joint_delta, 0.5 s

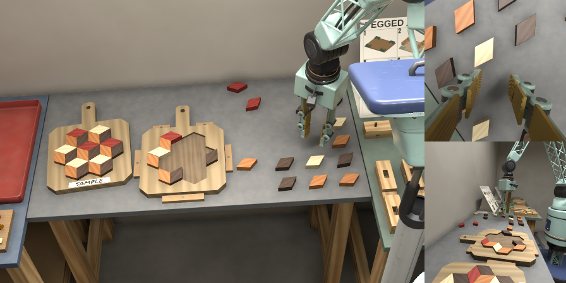R joints -26 28 123 3 29 60, 579 277 879, 0 2 -100, 59 81 2, 46. Torso joints 23. Base. Camera -634 521 2285, 65 3 -76, -3 -100 -6

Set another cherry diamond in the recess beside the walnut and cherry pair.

R569509523472474403500 B500500500
